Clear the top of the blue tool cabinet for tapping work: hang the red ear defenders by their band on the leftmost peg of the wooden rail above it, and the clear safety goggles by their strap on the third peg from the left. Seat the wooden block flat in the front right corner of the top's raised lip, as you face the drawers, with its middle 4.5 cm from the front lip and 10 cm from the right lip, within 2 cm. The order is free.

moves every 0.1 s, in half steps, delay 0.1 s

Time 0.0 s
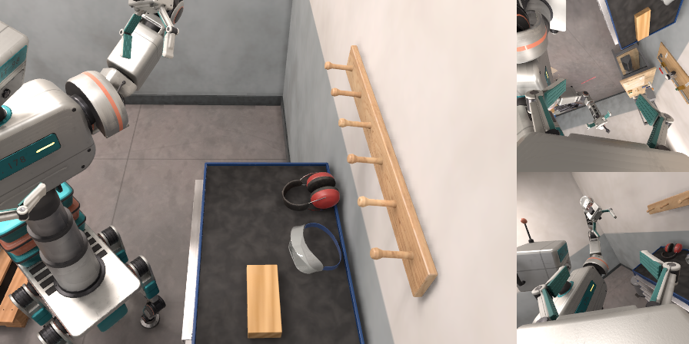C548 R391641382535508593589530464144e334713319 L437642475491573433579465450144e433659572

hold
L506506500501500497500
L517514501506502492500
L537532503510504484500
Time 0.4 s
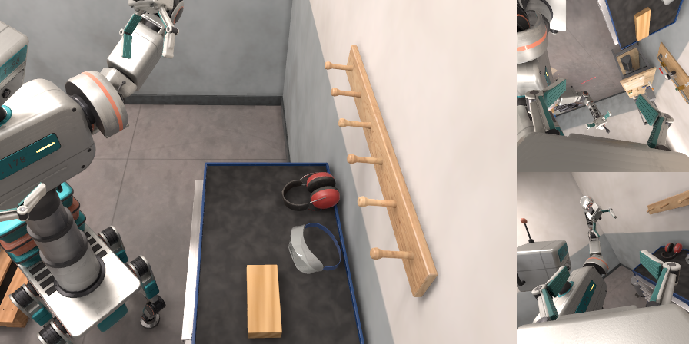C548 R391641382535508593589530464144e334713319 L437643475491574433579464450144e433659572

L558550505515506476500
L580568508519508467500
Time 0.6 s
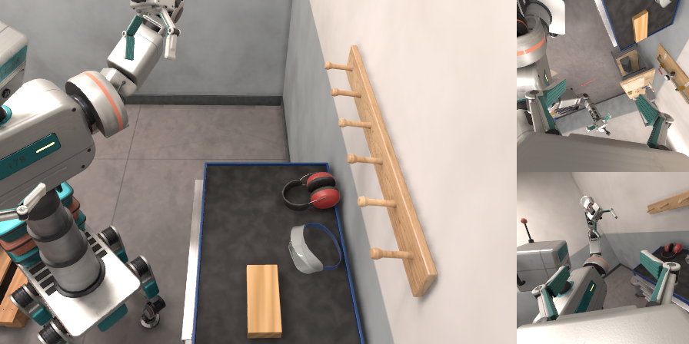C548 R391641382535508593589530464144e334713319 L440645475493576435577462448144e433659572

L599582513521510462500
L608592516523510459500
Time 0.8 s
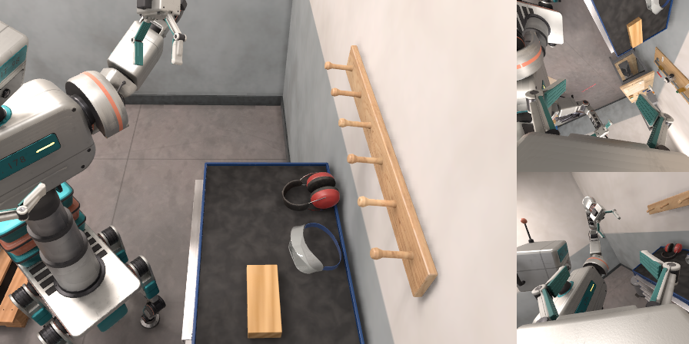C548 R391641382535508593589530464144e334713319 L446650475499579439572458445144e435660572

L613598519521510460500
L615600520519510460500
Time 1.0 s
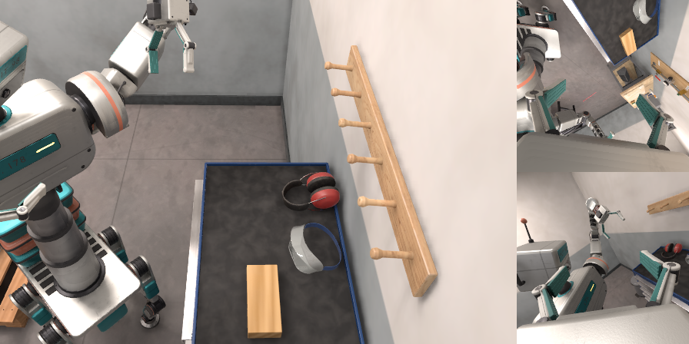C548 R391641382535508593588530464144e334713319 L455657477505582443566454440144e436663572

L617600519515510462500
L617600519514510464500
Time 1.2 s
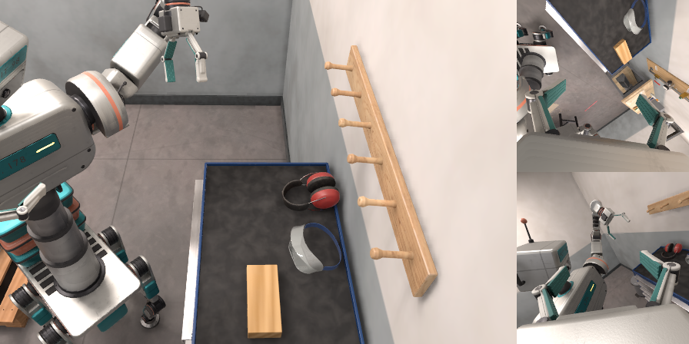C548 R391641382535508593588530464144e334713319 L464665478512584447559451436144e439668573

L617598517512508467500
L610594515511506469500e547590496
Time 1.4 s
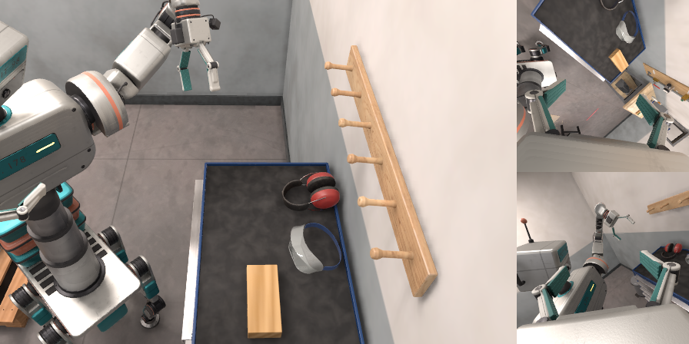C548 R391641382535508593588530464144e334713319 L473673480519584449553448433144e442675574

L601586514510506474500e546592492
L592580511510504478500e534576493
